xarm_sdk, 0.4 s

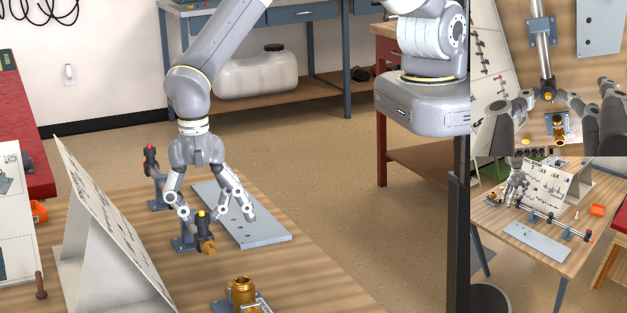R 589 68 122, 0 0 -100, -100 8 0, 27, tips 0 -27 175, 30 99 175, 0 23 178, -30 94 176. Base. Camera 786 1535 735, -17 -93 -32, -98 21 -7
arm.set_servo_cartesian([589.1, 68.2, 121.8, 179.9, 0.3, -94.5])
arm.set_gripper_position(150)
arm.move_thumb(0.0, -26.8, 175.3)
arm.move_index(30.3, 98.9, 175.1)
arm.move_middle(0.0, 23.3, 177.5)
arm.move_ring(-30.3, 94.3, 176.5)
base.move(0.0, 0.0, 0.0)

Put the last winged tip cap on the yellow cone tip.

arm.set_servo_cartesian([589.1, 68.4, 120.2, 179.8, 0.2, -70.0])
arm.set_gripper_position(201)
arm.move_thumb(0.0, -32.1, 175.4)
arm.move_index(30.3, 98.9, 175.2)
arm.move_middle(0.0, 28.9, 177.7)
arm.move_ring(-30.3, 94.9, 176.1)
base.move(-0.1, 0.0, 0.0)
